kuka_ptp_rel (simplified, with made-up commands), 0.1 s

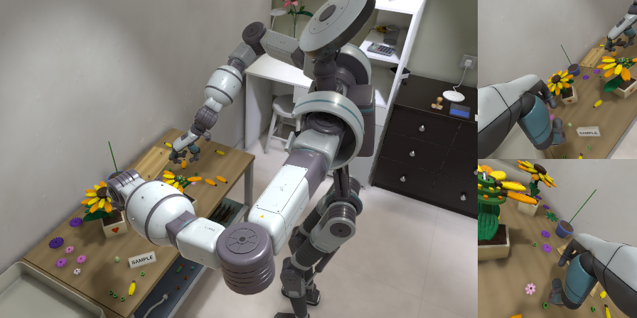R joints 102 39 -123 110 -145 43 -104, 632 -66 113, -2 -2 -100, 90 44 -3, 18, tips 24 31 133, 25 85 135, 9 54 93. L joints 107 84 -104 112 88 -44 -3, 602 439 302, 0 0 -100, -87 49 0, 14, tips 24 -34 133, 26 -82 135, 9 -54 93. Torso joints 544. Base. Camera -27 1146 1271, 24 -73 -64, -95 -31 0

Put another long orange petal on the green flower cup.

R: PTP_REL {A1 -1.56, A2 2.02, A3 0.85, A4 0.90, A5 -0.28, A6 -2.25, A7 -4.68}
L: PTP_REL {A1 0.08, A2 0.02, A3 0.06, A4 0.03, A5 0.00, A6 -0.05, A7 0.01}
